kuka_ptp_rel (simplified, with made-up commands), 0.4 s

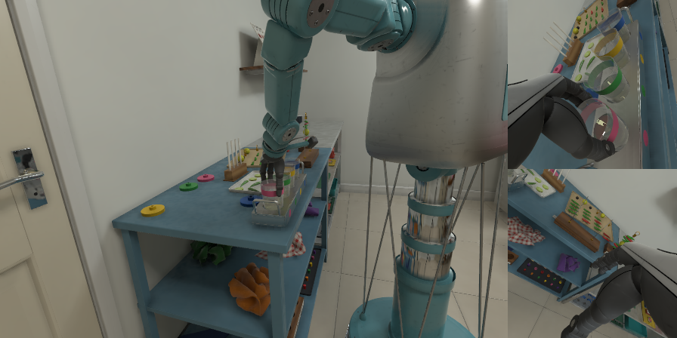R joints 34 104 -51 135 77 -31 13, 338 -344 252, 0 0 -100, 87 50 0, 96, tips 15 -12 123, 21 106 124, 4 106 125. L joints 76 111 -131 126 -7 -13 74, 220 427 97, 1 0 -100, -98 19 -1, 59, tips 15 -9 124, 21 -83 125, 4 -84 125. Torso joints 401. Base. Camera -415 831 378, 84 -46 -28, -49 -87 -7

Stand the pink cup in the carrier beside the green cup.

R: PTP_REL {A1 0.00, A2 0.05, A3 -0.03, A4 0.03, A5 0.01, A6 0.05, A7 0.00}
L: GRIP(57.7)
L: SET_thumb({thumb_x -0.6, thumb_y 12.3, thumb_z -0.2})
L: SET_index({index_x 0.2, index_y -7.5, index_z 0.2})
L: SET_middle({middle_x -0.2, middle_y -5.4, middle_z 0.5})
